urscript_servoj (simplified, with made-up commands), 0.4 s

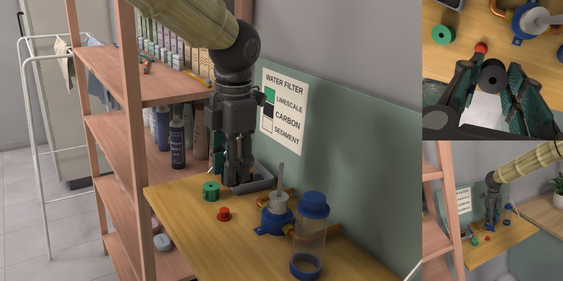R joints 145 29 4 91 -31 -56 12, 778 -446 133, 0 1 -100, -11 -99 -1, 35. Torso joints 555. Camera 403 -951 482, 50 76 -42, 84 -55 0
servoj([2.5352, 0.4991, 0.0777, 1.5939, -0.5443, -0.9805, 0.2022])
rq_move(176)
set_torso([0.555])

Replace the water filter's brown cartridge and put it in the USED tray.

servoj([2.4572, 0.5019, 0.1257, 1.3355, -0.5100, -1.1472, 0.1038])
rq_move(255)
